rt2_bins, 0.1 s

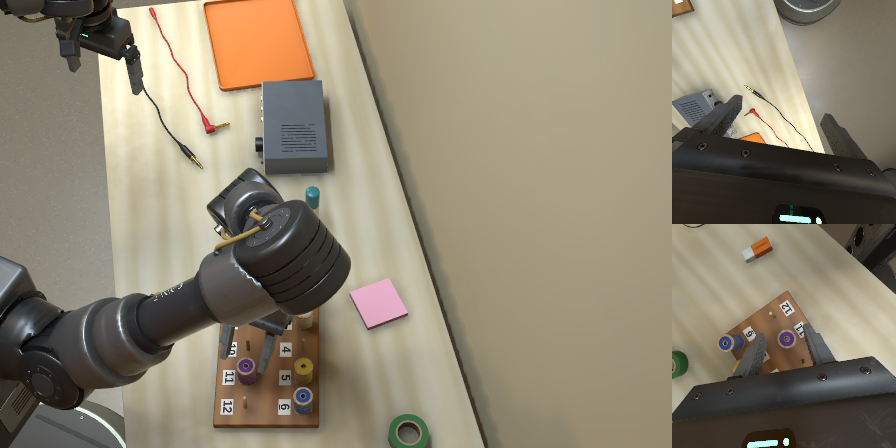R 237 -425 89, -50 -3 -87, -5 100 0, 52. L 527 -27 258, 0 0 -100, 0 100 0, 110. Camera -275 -755 1290, 54 21 -81, 40 -91 4

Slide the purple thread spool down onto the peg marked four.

0 128 128 122 128 128 128 134 128 128 128 128 128 128 0
